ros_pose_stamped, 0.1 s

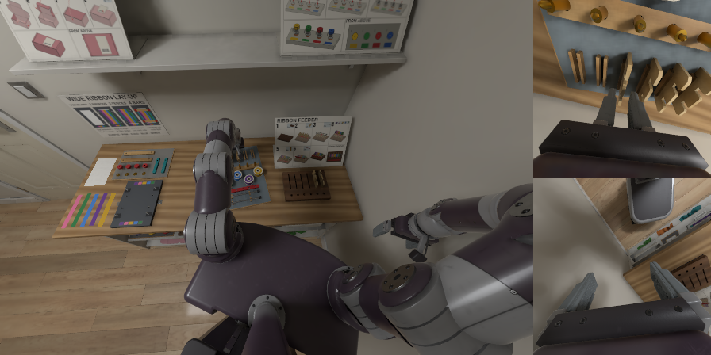R 276 -318 308, 0 0 -100, 0 100 0, 94. L 589 443 77, 28 20 -94, -56 83 0, 24. Base. Head 21 59. Camera 6 25 916, 48 18 -86, 36 -93 0
right_pose: {position: {x: 0.2763, y: -0.3183, z: 0.3077}, orientation: {x: 0.000, y: -1.000, z: 0.000, w: 0.001}}
right_gripper: {position: 0.0940}
left_pose: {position: {x: 0.5892, y: 0.4432, z: 0.0767}, orientation: {x: -0.288, y: 0.941, z: 0.053, w: 0.167}}
left_gripper: {position: 0.0239}
base: {forward: 0.0000, left: 0.0000, turn_left: 0.000}
head: {pan: 0.367, tilt: 1.031}

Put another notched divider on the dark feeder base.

right_pose: {position: {x: 0.2764, y: -0.3183, z: 0.3077}, orientation: {x: 0.000, y: -1.000, z: 0.000, w: 0.001}}
left_pose: {position: {x: 0.5891, y: 0.4438, z: 0.0595}, orientation: {x: -0.288, y: 0.941, z: 0.053, w: 0.168}}
base: {forward: 0.0000, left: 0.0002, turn_left: 0.000}
